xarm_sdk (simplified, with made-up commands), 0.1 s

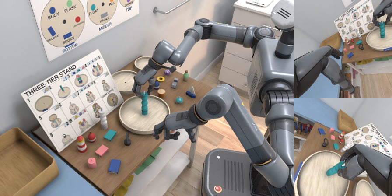R 598 122 152, -1 0 -100, 80 60 -1, 22, tips 17 28 123, 25 67 124, 6 65 124, -13 40 61. L 422 435 265, 0 0 -100, -100 0 0, 96, tips 17 13 122, 29 -106 123, 6 -107 125, -13 -40 67. Base. Camera 393 1018 970, 16 -72 -68, -98 -21 0
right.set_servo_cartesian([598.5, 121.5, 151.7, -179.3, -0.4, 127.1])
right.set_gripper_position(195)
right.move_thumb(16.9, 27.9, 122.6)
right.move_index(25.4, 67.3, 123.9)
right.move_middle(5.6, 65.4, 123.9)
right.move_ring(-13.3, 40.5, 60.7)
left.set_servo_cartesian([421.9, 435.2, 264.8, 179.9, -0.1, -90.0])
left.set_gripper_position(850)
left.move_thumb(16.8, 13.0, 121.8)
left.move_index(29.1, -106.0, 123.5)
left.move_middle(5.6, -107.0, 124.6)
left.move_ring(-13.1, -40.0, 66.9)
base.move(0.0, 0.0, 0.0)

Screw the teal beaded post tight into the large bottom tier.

right.set_servo_cartesian([599.7, 122.9, 151.7, -179.3, 0.2, 97.9])
right.set_gripper_position(67)
right.move_thumb(18.7, 42.7, 118.7)
right.move_index(24.5, 61.0, 122.6)
right.move_middle(5.6, 58.5, 121.4)
right.move_ring(-13.2, 41.0, 58.1)
left.set_servo_cartesian([422.0, 435.2, 264.6, 180.0, -0.1, -90.0])
left.move_thumb(16.9, 12.7, 121.9)
left.move_ring(-13.0, -40.0, 66.7)
